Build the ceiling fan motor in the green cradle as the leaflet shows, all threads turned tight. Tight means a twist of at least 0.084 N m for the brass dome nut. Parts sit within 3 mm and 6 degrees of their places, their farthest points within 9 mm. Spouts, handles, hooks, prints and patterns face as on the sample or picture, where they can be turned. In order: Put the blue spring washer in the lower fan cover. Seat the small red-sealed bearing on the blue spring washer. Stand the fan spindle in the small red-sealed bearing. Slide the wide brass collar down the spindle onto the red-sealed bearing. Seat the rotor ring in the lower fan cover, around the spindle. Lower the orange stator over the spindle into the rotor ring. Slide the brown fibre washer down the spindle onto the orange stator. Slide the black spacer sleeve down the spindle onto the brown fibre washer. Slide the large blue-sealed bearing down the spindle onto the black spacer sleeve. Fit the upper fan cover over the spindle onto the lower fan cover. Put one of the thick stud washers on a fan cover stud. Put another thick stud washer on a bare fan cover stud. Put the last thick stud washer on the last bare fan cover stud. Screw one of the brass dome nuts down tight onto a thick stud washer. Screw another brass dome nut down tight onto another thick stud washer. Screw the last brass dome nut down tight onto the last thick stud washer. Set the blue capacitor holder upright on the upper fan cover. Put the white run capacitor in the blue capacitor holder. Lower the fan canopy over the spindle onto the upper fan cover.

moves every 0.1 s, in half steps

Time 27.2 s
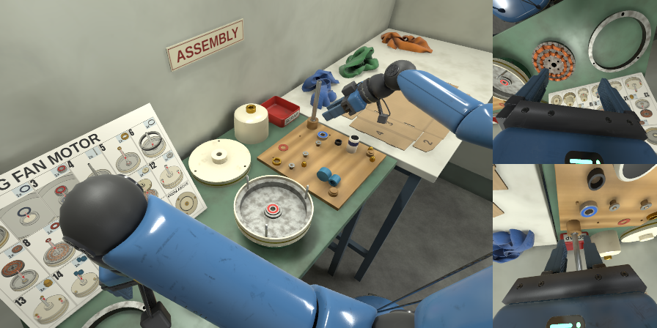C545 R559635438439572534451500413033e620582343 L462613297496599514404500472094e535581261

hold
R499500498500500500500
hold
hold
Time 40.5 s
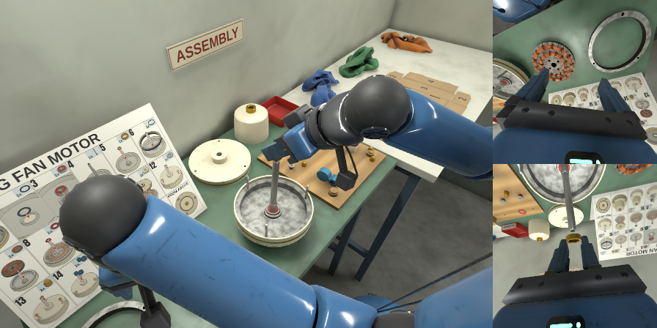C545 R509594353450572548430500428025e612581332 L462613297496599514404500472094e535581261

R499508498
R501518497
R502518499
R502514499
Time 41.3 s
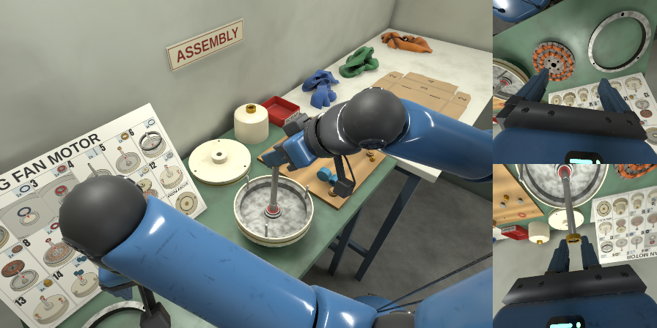C545 R509598352450572548430500428025e613582332 L462613297496599514404500472094e535581261

R500518500 L490508485498490501500
R500538500 L479518467498480501460
R502554499 L475522462497472499460
R502564499 L476522464495466498460
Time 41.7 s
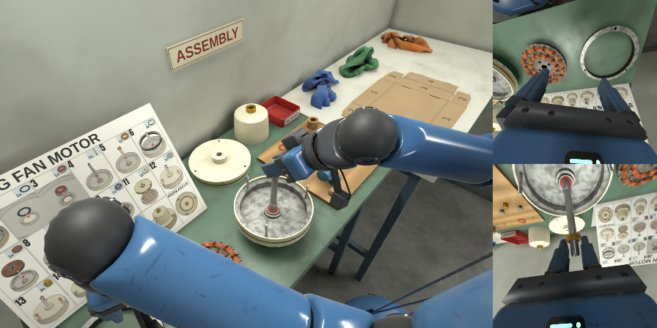C545 R509607352450572548430500428025e615582332 L458617290495599512410500457092e534581260

R500578500 L476520464496464500500
R500588500 L477522466497464499460
R500586500 L477524466497464497461
R502578499 L477524466497464497500
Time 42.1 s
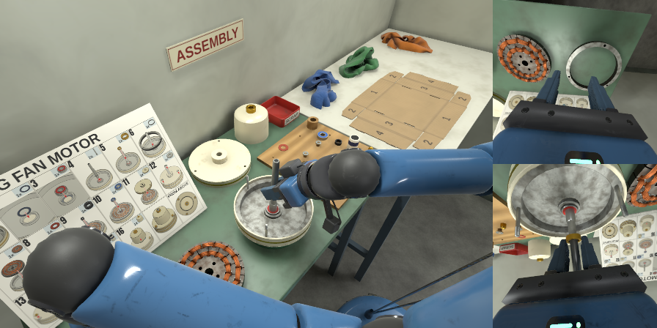C545 R509626352450572548430500428025e618582332 L452622283494600508425501434054e532581260

R502564499 L476526464497464499500
R500548500 L476528464497464499500
R500534500 L475530462497464497500
R502524499 L474530460497464497500
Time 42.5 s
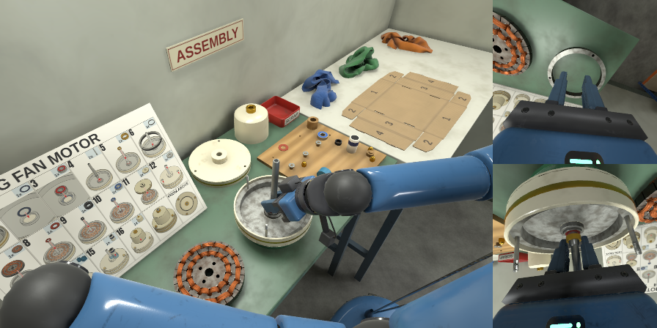C545 R509636352450572548430500428025e617582332 L447629274494600504447500415031e529580259

L475528462497464497500
R500502500 L478528465497464497500
L482526468499464496500
L482524470499464496500
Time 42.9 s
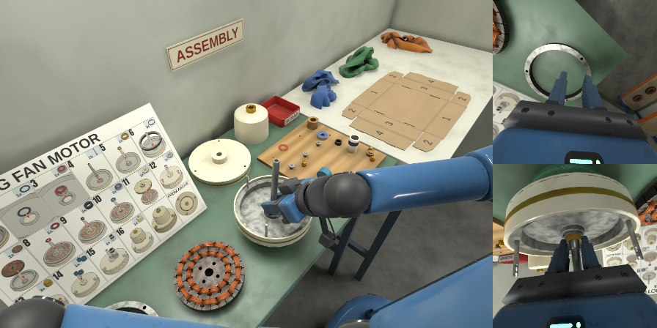C545 R509637352450572548430500428025e617582332 L442635267497600501472500404031e524579258

L482526475499464498500
L483526477499464498500
L485528476499464496500
L487528477499466496500
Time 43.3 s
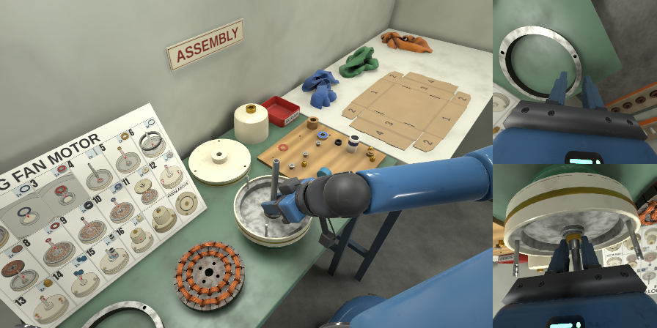C545 R509637352450572548430500428025e617582332 L439640262499600500496500400031e519577258

L489530483499476498500
L494528489500486500500
L499516496500492500500
hold
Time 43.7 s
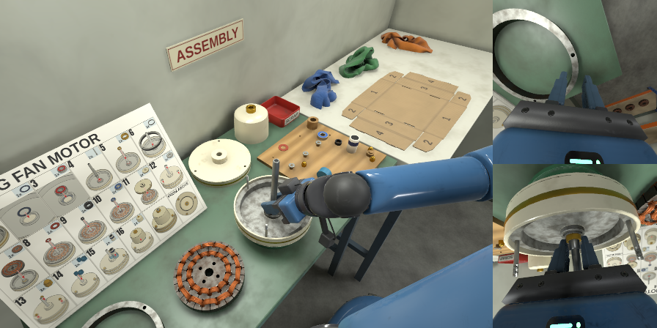C545 R509637352450572548430500428025e617582332 L437646260500600500510500401031e516577257

hold
R500500500500500500513 L500518500
L498536501
L498536501
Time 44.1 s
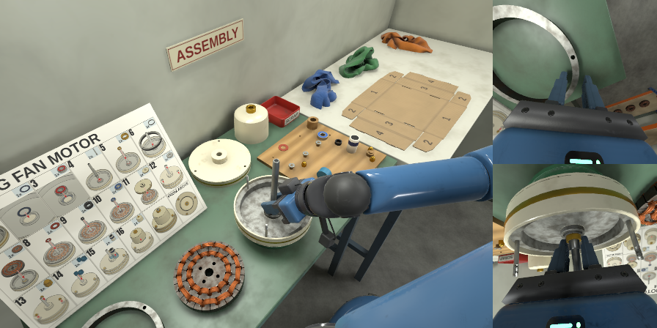C545 R509637352450572548430500428028e617582332 L437651260500600500510500401031e515576257

L500524500
L500512500
R504498499 L500504500501498502469
R516488485
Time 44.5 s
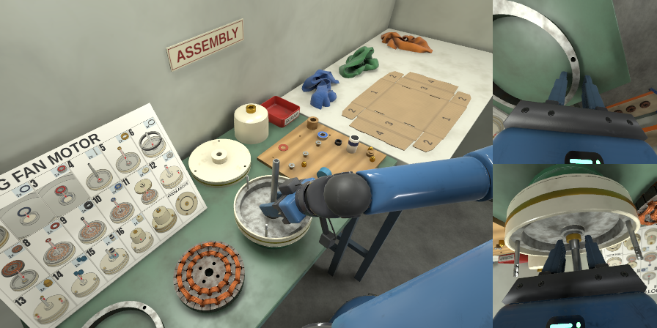C545 R510637352450572548430500428038e617582332 L437654260500600500511500401029e515576257

R528478472 L502498499500500500500
R535472468
R538470471497498499461 L500498500
R540466487490494491500
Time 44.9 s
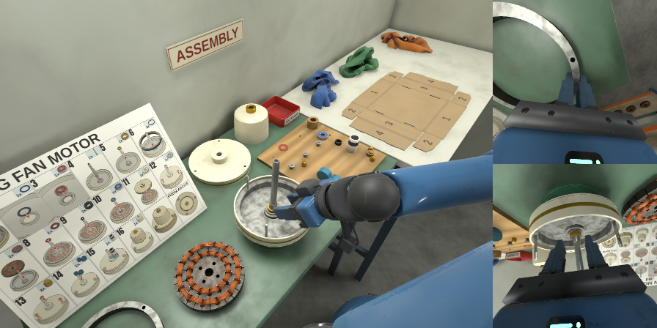C545 R518631345451574546431499427038e624582333 L437654260500600500510500401012e515576257

R543460507485488482500
R546458525483486478500
R544462537483484477500
R543470552482482475500
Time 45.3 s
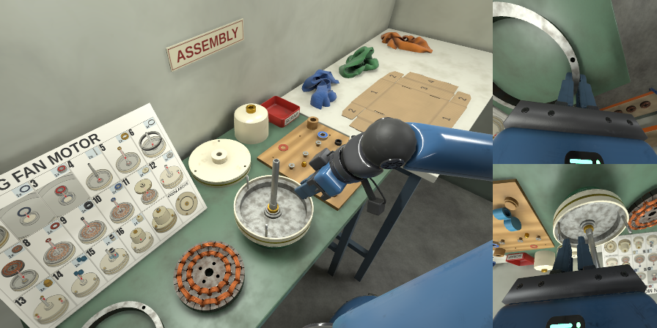C545 R527622352459586530440500420007e630582333 L437654260500600500510500401012e515576257

R542476567482482475500
R542480578484484474500
R542484583486484473500
R543490584488484473500
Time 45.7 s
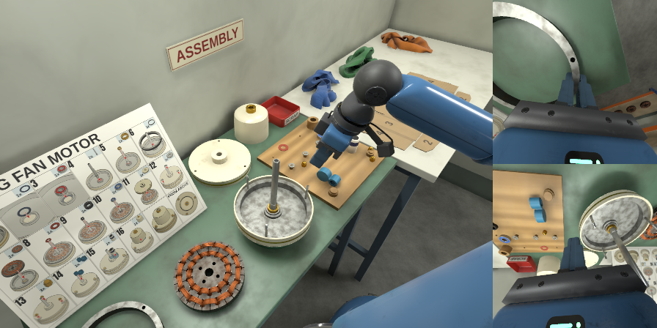C545 R537618369474596514451499413000e626582332 L437654260500600500510500401012e515576257

R539492580488484473500
R533494565490488480500
R528496545495492487500
R517498523
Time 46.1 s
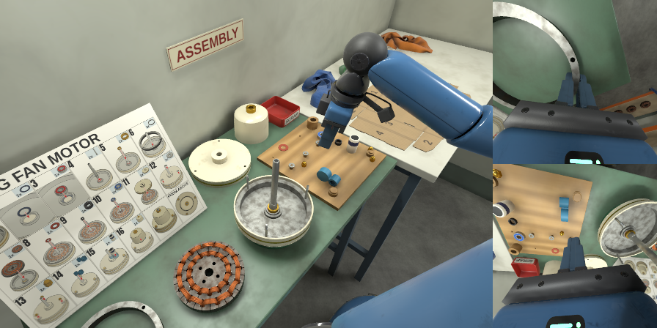C545 R543617380485599506459499409000e617582337 L437654260500600500510500401012e515576257

hold
hold
hold
hold
hold
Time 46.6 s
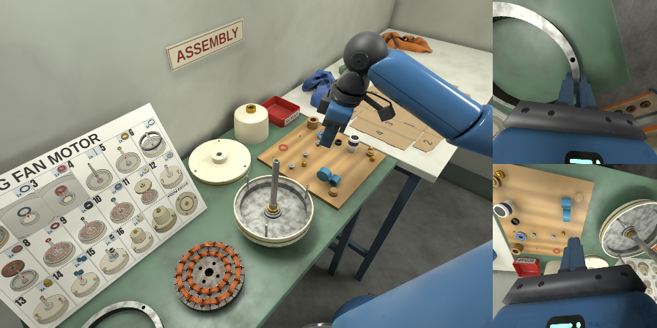C545 R544617381486599506459500409000e617582337 L437654260500600500510500401012e515576257

R501500502
L499496498
R500500500
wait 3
L501482502
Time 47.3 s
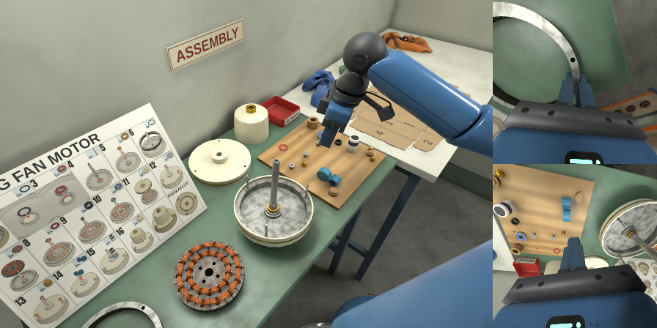C545 R544617381486599506459500409000e617582337 L437653259500600500510500401012e515576257

L504466505501502502500
L516450515502508506500
L533436526504514509500
L545424534502520512500
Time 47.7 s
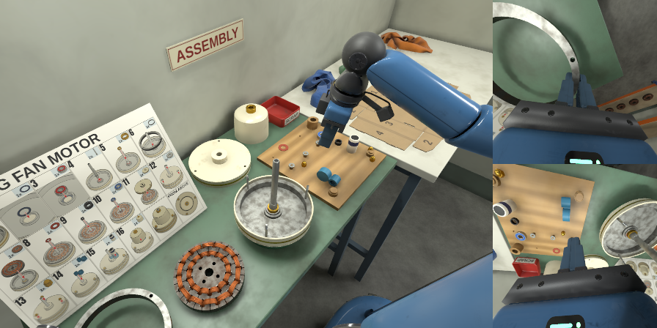C545 R543617381486599506459500409000e617582337 L441642263495600499502499400012e523579258

L552418540503524514500
L554418546503526514500
L555418550505526513500
L555420550504524511500
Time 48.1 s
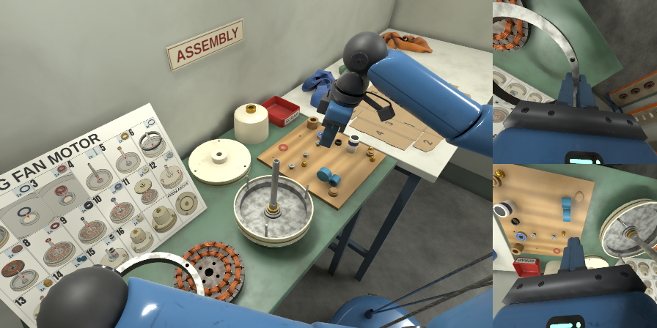C545 R544617381486599506459500409000e617582337 L453624273484599502483499402012e538582258

L558422551504524511500
L559424555505526509500
L559428559507526506500
L560434563506526504500
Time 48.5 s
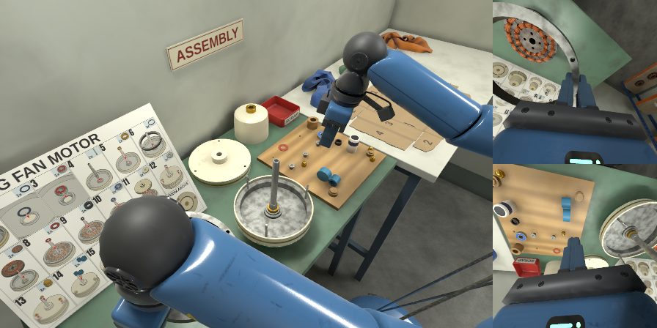C545 R544617381486599506459500409000e617582337 L465610284479598506466499406012e548582256

L561438567506526504500
L562444573507526506500
L563450577508524505500
L564456579510524509500
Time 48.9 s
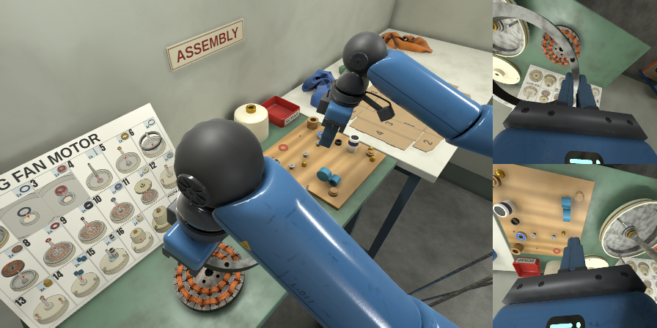C545 R544617381486599506459500409000e617582337 L480597301475596514447498415012e551582254

L563464581512526510500
L560484586510524505500
L555504588504520499500
L541534585496516489500
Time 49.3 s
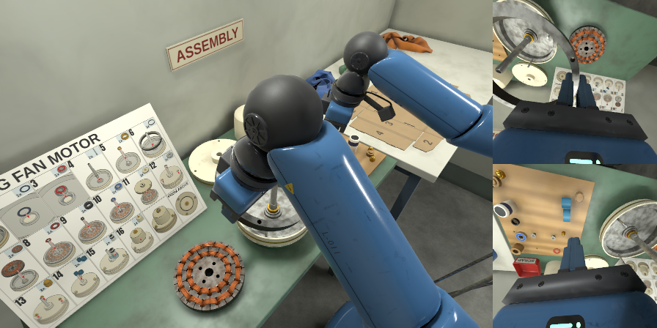C545 R544617381486599506459500409000e617582337 L492596319474595520434498425012e550582253

L530558579488512479500
L519570568482508475500
L512572555481504473500
L507568542482502475500
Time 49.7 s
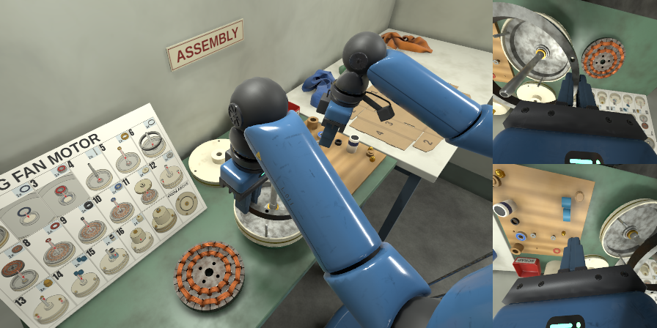C545 R544617381486599506459500409000e617582337 L496612333492600505430498429012e542582265

L505558530485500478500
L503544518
L502532506502500493500
L502516499
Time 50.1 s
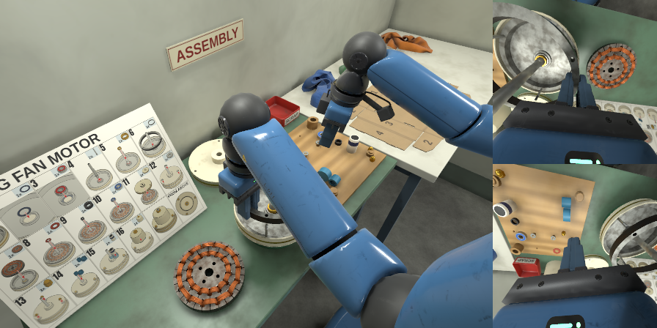C545 R544617381486599506459500409000e617582337 L496622336499600499430499429012e539581270

hold
hold
hold
hold
L503504501505500496500
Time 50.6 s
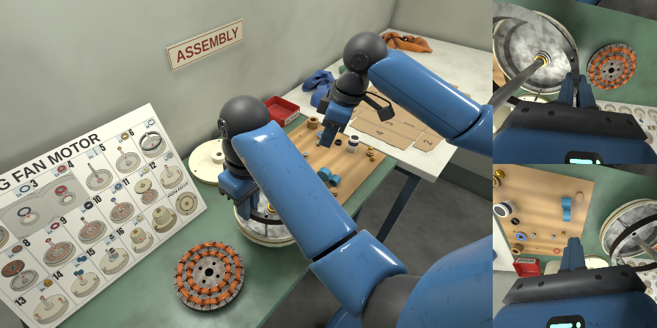C545 R544617381486599506459500409000e617582337 L496623336499600499429499429012e539581270

L503510501506500493500
L503510501506502493500
L501506502
L502506499
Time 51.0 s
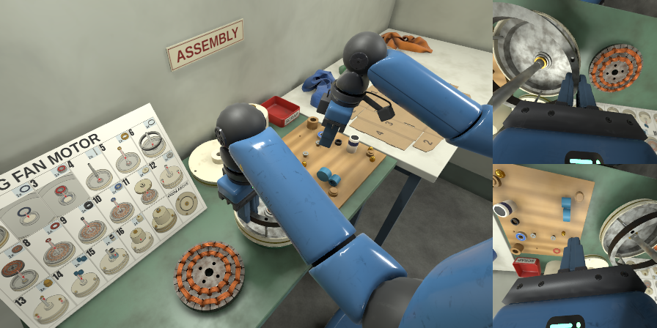C545 R544617381486599506459500409000e617582337 L496626336502600502429502430012e539581270

L503506501
hold
hold
hold
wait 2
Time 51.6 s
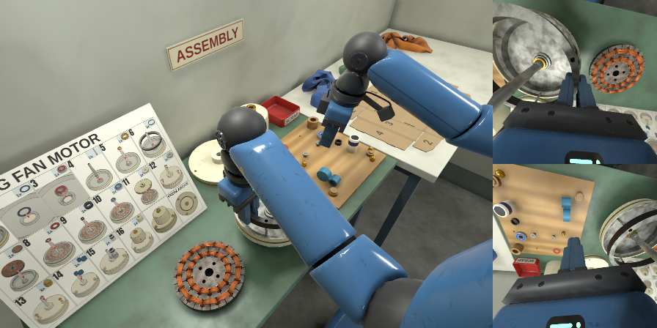C545 R544617381486599506459500409000e617582337 L496627336502600502429502430012e539581269

hold
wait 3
R489504489499500496500 L502502499
R474508478498500494500 L502508499
R461510465496500491500 L502512499502498499500
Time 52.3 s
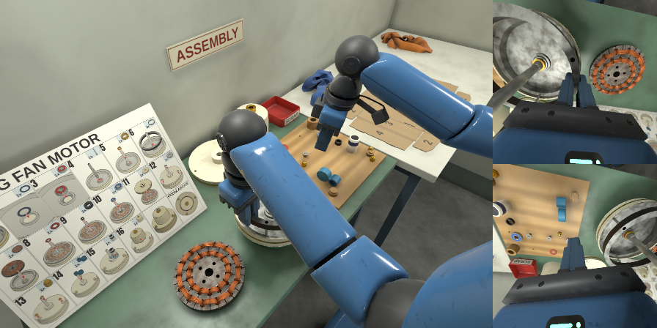C545 R540618378489599505459500409000e615582338 L496628336501600501429502429012e539581269

R451510456496500489500 L500510500
R444510453496500489500 L500504500
R446510454494500489500 L500504500500500500512
R456508463495500491500
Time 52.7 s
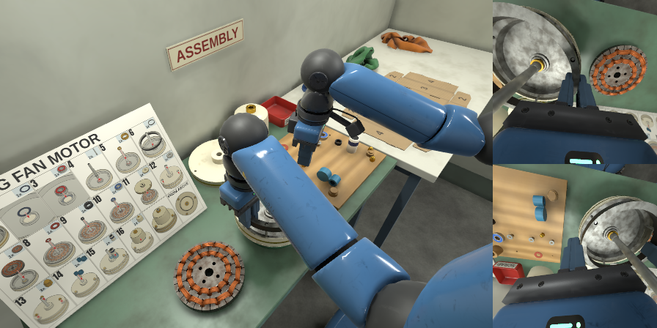C545 R528620368498600501459500409000e604580340 L496630336500600501429501429012e539581269

R469510473495500493500
R484516487 L502500499
R495518498
R500512500
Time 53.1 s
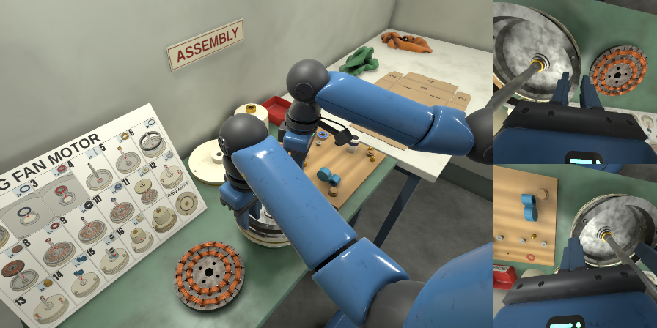C545 R525624366500600500459500409000e600579341 L496630336501600501429502429024e540581269

L502498499
L499486498
L499474498498498501500
L500472500
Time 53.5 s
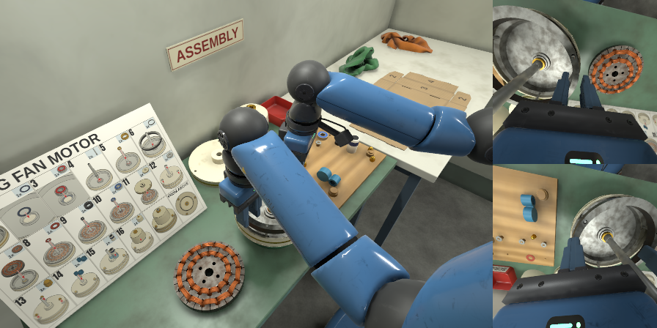C545 R525624365500600500459500409000e600579341 L496626336500600501430501429024e539581269

L500476500498498501500
L500486500
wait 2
L500500500500500500476
hold
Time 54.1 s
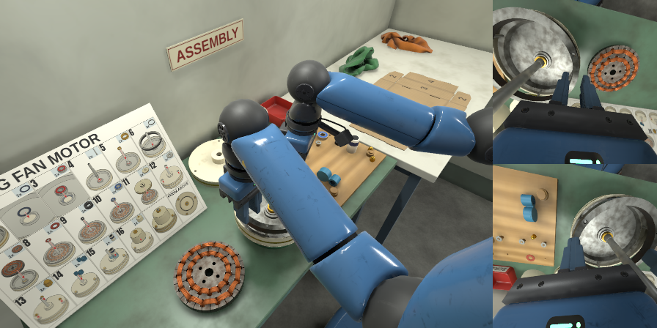C545 R525624365500600500459500409000e600579341 L496624336500600500431500428024e539581270

hold
hold
hold
hold
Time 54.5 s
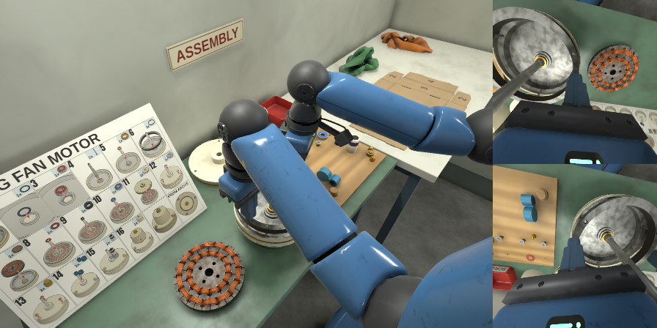C545 R525624366500600500459500409000e600579341 L496624336500600500431500428000e539581270

hold
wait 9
L497500499
hold
hold
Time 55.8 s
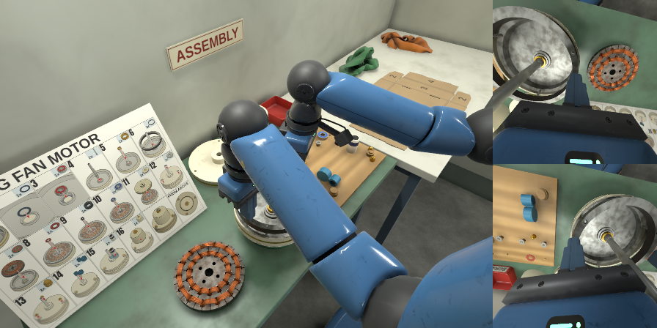C545 R525624366500600500459500409000e600579341 L496624336500600500431500428000e539581270

hold
R500510500 L500510500
R500520500 L500520500
R500526500 L502526499
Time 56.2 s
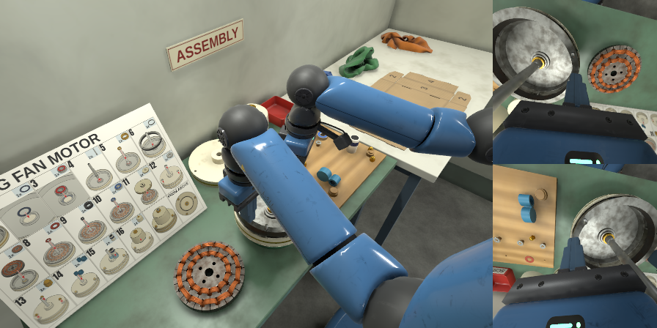C545 R525626366500600500459500409000e600579341 L496626336500600500431500428000e539581270

R500528500 L500526500
R500528500 L500528500
R500528500 L500528500
R503526501 L500526496
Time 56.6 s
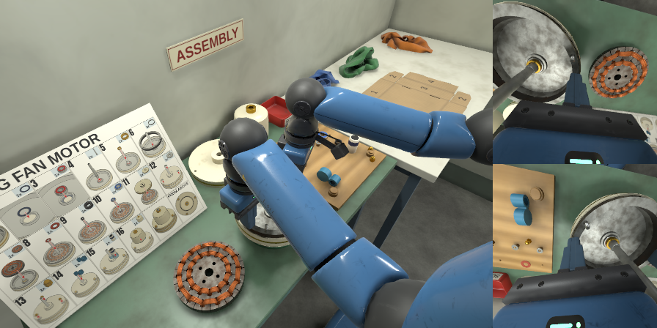C545 R525633366500600500459500409000e601579341 L496633336500600500431500428000e539581269

R504524500 L500524494500502500500
R505520502 L500522494
R505522502
hold
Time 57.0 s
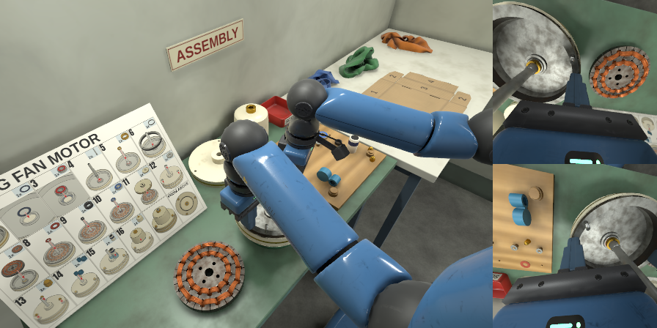C545 R525633366499600500459500409000e601579341 L496633336500600501430501429000e539581269

hold
R503510501500500500500 L500512496500500500500
R500500500 L499500498
R498484501 L500486500
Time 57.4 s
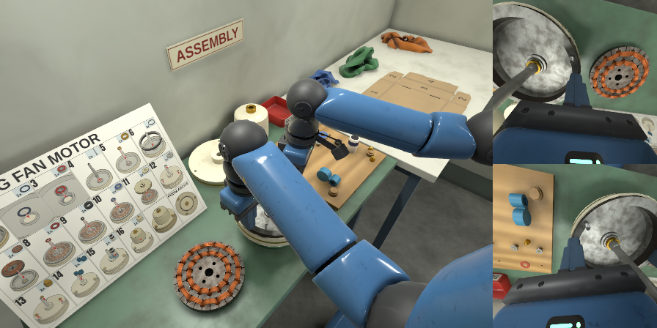C545 R525633366499600499459499409000e601579341 L496633336500600501430501429000e540581269

R501470504501500502500 L499472498501502502534
R517460511502500506500 L492474490507508508500
R534460521505500507500 L485486482514514514500
R549458535505500509500 L480496480519518516500
